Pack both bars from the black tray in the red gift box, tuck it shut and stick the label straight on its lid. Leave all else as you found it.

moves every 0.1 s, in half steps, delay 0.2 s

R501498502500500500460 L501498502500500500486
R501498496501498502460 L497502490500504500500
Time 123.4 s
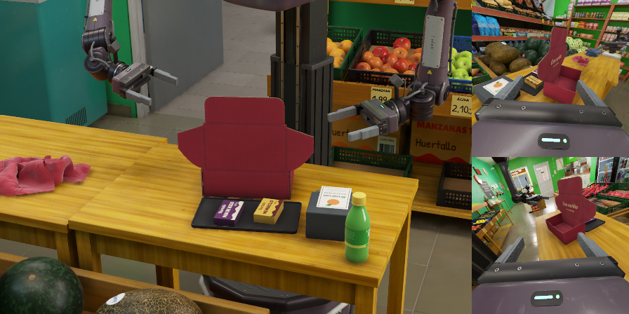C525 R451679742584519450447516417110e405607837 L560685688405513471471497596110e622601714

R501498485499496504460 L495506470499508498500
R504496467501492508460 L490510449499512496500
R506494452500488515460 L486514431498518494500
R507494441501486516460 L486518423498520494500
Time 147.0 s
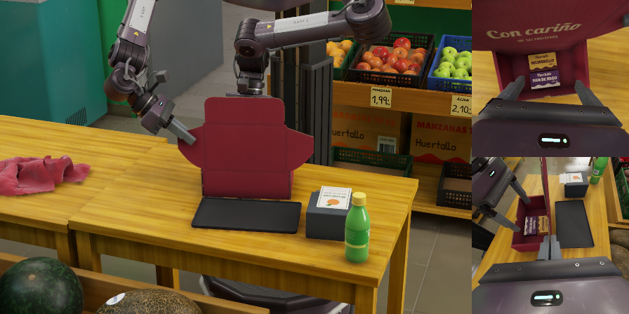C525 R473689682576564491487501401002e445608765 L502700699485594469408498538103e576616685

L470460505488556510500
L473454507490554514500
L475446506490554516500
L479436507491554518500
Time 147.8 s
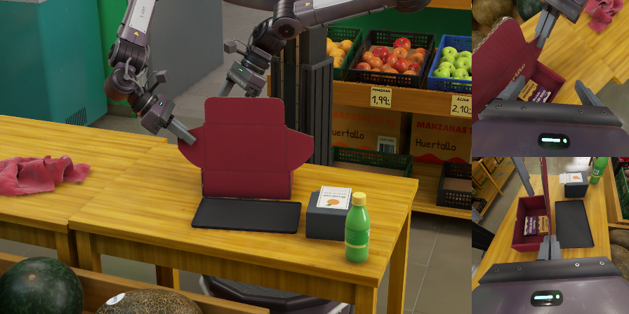C525 R473689682576564491487501401002e445608765 L491680700448583481462497592103e600599691

L491416499496546527500
L493430479496534520500
L497454463498522513500
L497486459
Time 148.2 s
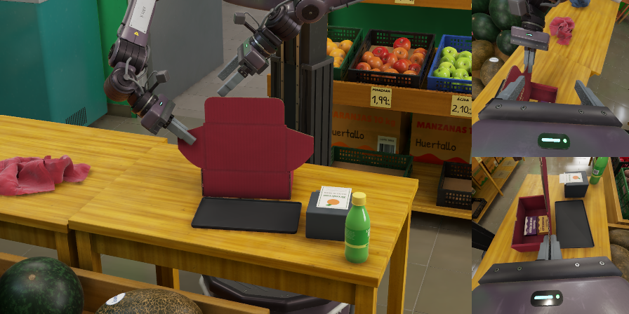C525 R473689682576564491487500401002e445609765 L489659701427568503503499600103e611589699

L497514465
L499536490500500500500
L504544518
L504532541
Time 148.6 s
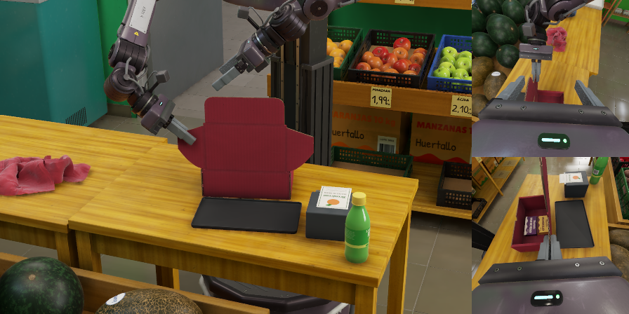C525 R473689682576564491487501401002e445608765 L488655692424564510513500599103e612588700

L506524553
L509528554
L508540550
L506550540
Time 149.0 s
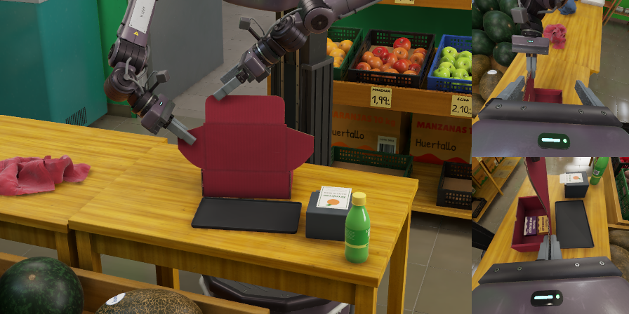C525 R473689682576564491488500401002e445608765 L489662698423564509513501599104e612589700

L506556525
L504558513
L501554504
L500546494
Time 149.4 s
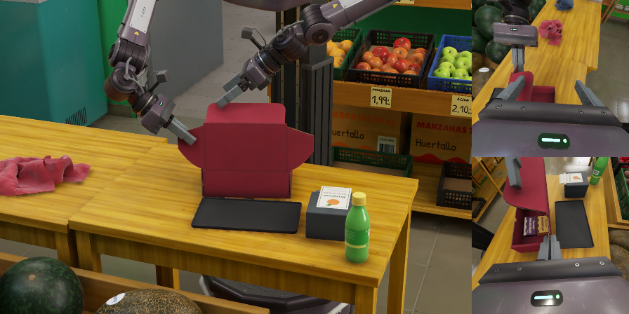C525 R473689682576564490488500401002e445608765 L490671705423563509513501599103e610592698

L501536489
L500520494501500497500
L500500500
L502474506
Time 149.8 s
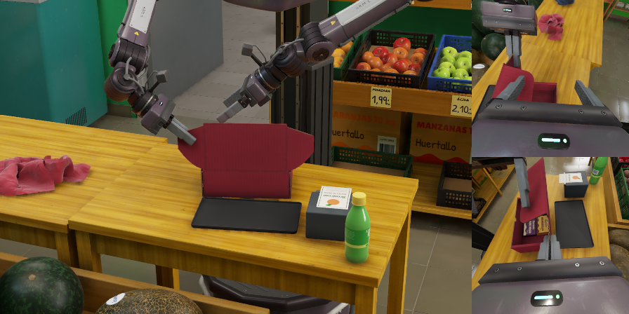C525 R473689682576564490487500401002e445608765 L490680705423563510514501599103e607596696

L504450505
L506432505
L515432501
L538448488
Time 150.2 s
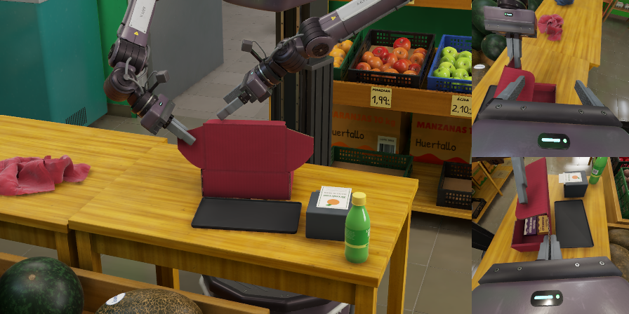C525 R473689682576564490487500401002e445608765 L490676704424564510514500599103e609593697

L562470472e543462549
L580484462
L590490454
L596494453
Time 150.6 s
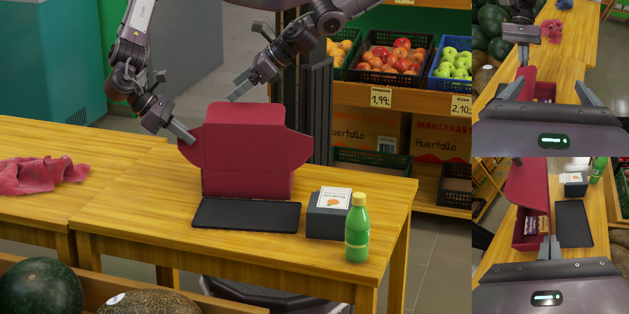C525 R473689682576564490487500401002e445608765 L498665701424565510513500599103e617584706

L596492451
L596492451e519476546
L594498451e513482534
L592512452e502488512
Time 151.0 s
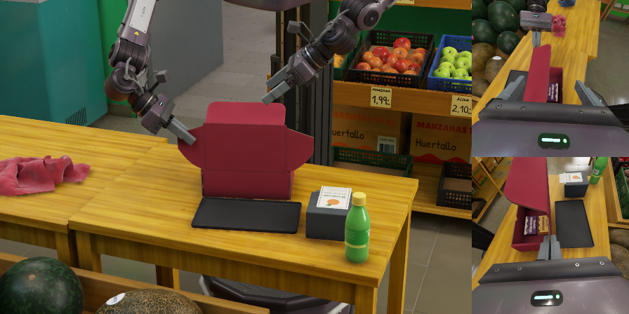C525 R473689682576564491487500401002e445608765 L519663690424564510513500599103e625574720

L582532453e494500489
L564554457
L542570466
L510568480
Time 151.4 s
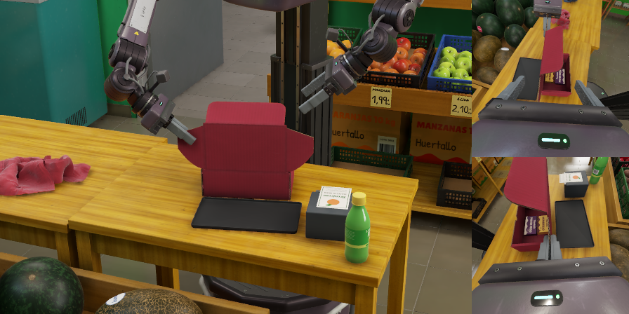C525 R473689682576564491487500401002e445609765 L539666679424564510513500599103e626571724

L483558493
L463546503499500498500
L456538508
L461532508
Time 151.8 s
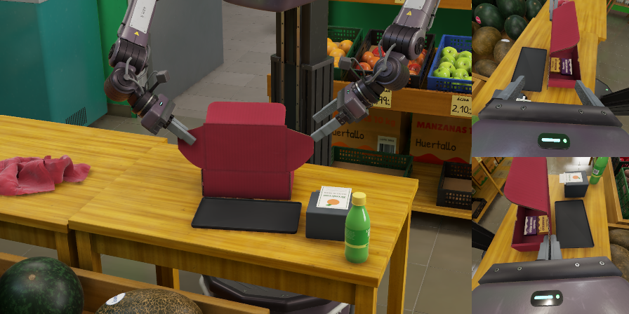C525 R473689682576564491487501401002e445608765 L543681673424564511514500599103e623578715

L471522507
L485508505500500500500
hold
hold
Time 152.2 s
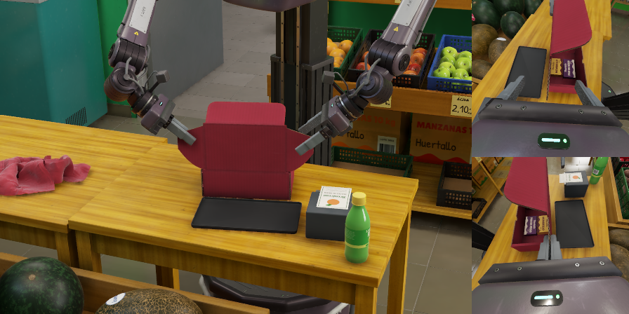C525 R473689682576564491487500401002e445608765 L535688674424564511514500599103e619583708

hold
hold
L499498503500500500460
L501498502500500500460
L501498502500500500460
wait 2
L499498504500500500460
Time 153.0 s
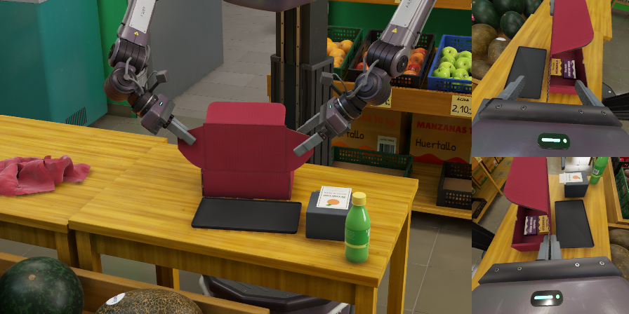C525 R473689682576564491487500401002e445608765 L534688674424564511514499599103e619583708

L499498504500500500460
L501498504498500501460
L501498502498500501460
L499500503500500500460
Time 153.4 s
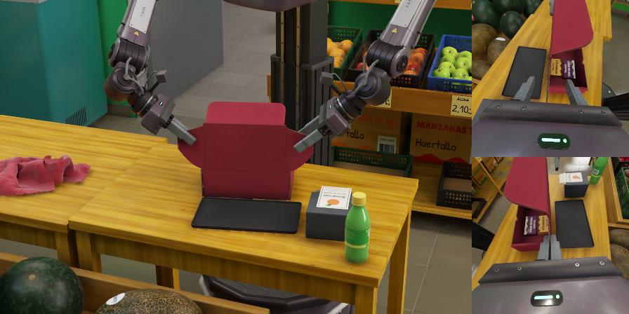C525 R473689682576564491487501401002e445608765 L534688674424564511514499599063e619583708

L499498503500500500460
L501498504500500500467
hold
hold
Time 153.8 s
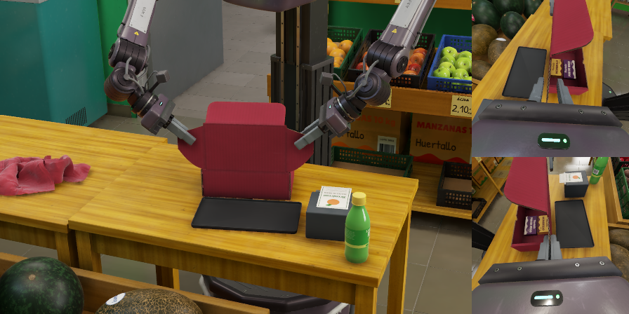C525 R473689682576564491487501401002e445608765 L534688674424564511514500599019e619583708

hold
hold
Le491498490
Le487490485
hold
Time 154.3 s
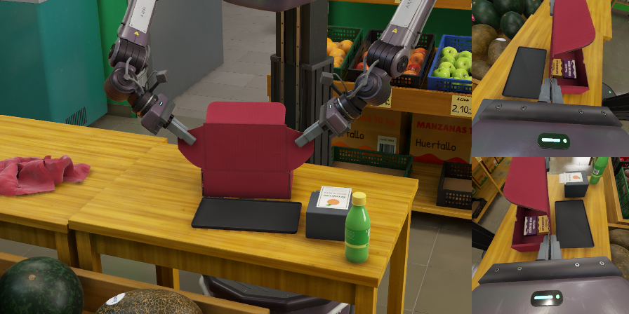C525 R473689682576565491487500401002e445608765 L534688674424564511514500599002e619583708

Le488494487
hold
Le488494487
hold
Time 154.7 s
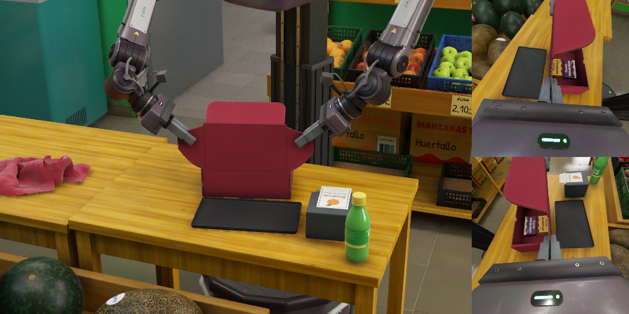C525 R473689682576564491487500401002e445608765 L534688674424564511514500599002e617581706

L501498502e491496490
Le488494487
hold
Le491494490
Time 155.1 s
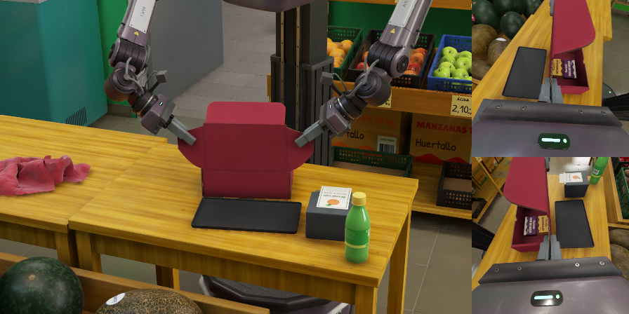C525 R473689682576564491487500401002e445608765 L534688674424564511514499599002e615579704

Le485492486
Le485494486
Le488494489
Le483494485
